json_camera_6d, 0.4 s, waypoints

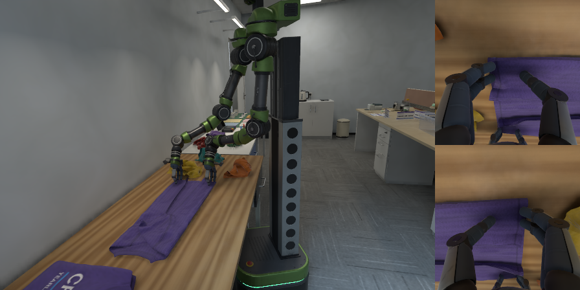R -251 217 1523, 7 96 27, 20 -27 94, 41, tips 0 -30 145, 12 28 147, -12 28 147. L -41 219 1469, 6 96 27, -34 28 -90, 41, tips 0 30 146, 12 -28 147, -12 -28 147. Base. Camera 1411, -6 -96 -27
{"right": {"position": [-0.251, 0.217, 1.523], "rotation": [-0.979, 0.009, 0.206, 0.196, -0.275, 0.941], "gripper": 0.041, "thumb": [0.000, -0.030, 0.145], "index": [0.012, 0.028, 0.147], "middle": [-0.012, 0.028, 0.147]}, "left": {"position": [-0.041, 0.219, 1.469], "rotation": [0.937, 0.038, -0.348, -0.344, 0.275, -0.898], "gripper": 0.041, "thumb": [0.000, 0.030, 0.146], "index": [0.012, -0.028, 0.147], "middle": [-0.012, -0.028, 0.147]}, "base": [0.000, 0.000, 0.000]}

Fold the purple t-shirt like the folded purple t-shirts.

{"right": {"position": [-0.251, 0.224, 1.526], "rotation": [-0.978, 0.009, 0.206, 0.196, -0.275, 0.941], "gripper": 0.041, "thumb": [0.000, -0.030, 0.145], "index": [0.012, 0.029, 0.147], "middle": [-0.012, 0.029, 0.147]}, "left": {"position": [-0.041, 0.224, 1.470], "rotation": [0.937, 0.037, -0.348, -0.344, 0.275, -0.898], "gripper": 0.041, "thumb": [0.000, 0.030, 0.146], "index": [0.012, -0.029, 0.147], "middle": [-0.012, -0.029, 0.147]}, "base": [0.000, 0.000, 0.000]}
